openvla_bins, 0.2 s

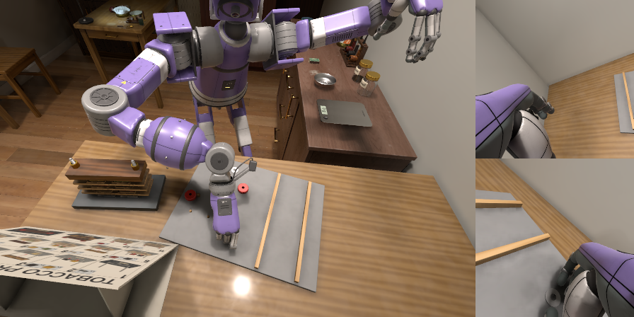R -21 202 627, -4 64 76, 12 76 -64, 21, tips 17 22 107, 17 72 108, 6 43 75, -10 40 66. L 373 -269 540, -4 64 76, -30 -74 61, 96, tips 15 12 123, 21 -106 124, 4 -106 125, -13 -107 122. Base. Camera 1438, 4 -64 -76

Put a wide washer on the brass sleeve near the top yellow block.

128 129 129 128 128 128 54 128 128 128 128 128 128 128 128 128 128 128 128 128 128 128 128 128 128 255 128 128 128 128 128 128 128 128 128 128 128 128 128 128 128
